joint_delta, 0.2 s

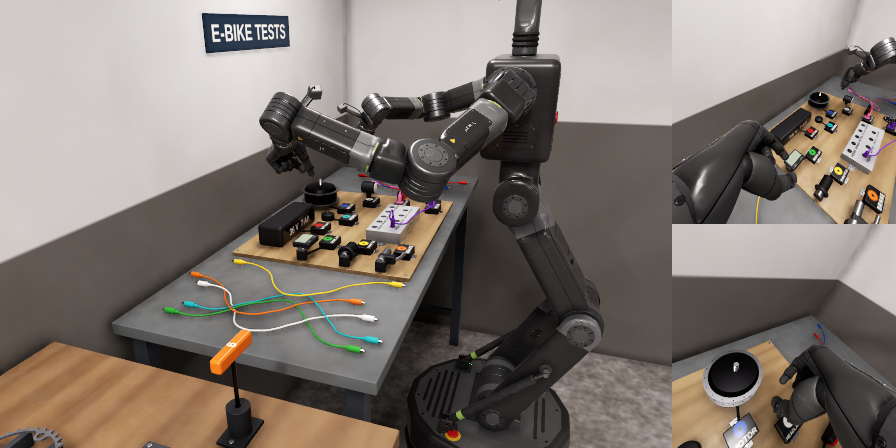R joints 67 30 -74 100 32 -106 124, 529 -157 1004, 23 14 -96, 49 -87 -1, 10, tips 15 29 124, 15 64 126, 6 43 74, -10 41 66, -22 39 59. L joints 41 62 -15 76 107 -92 -14, 438 400 1112, -29 -49 -82, -87 50 0, 10, tips 15 -29 125, 15 -64 126, 6 -44 74, -10 -40 66, -21 -39 60. Torso joints 387. Base. Camera -69 1474 1421, 35 -87 -35, -93 -36 -2

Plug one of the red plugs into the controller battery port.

R494546511517519493476501i500500500m500500500r500500500l500500499 L500500500501500500501501t500500500i499500500m500500500l501500500 B500500500
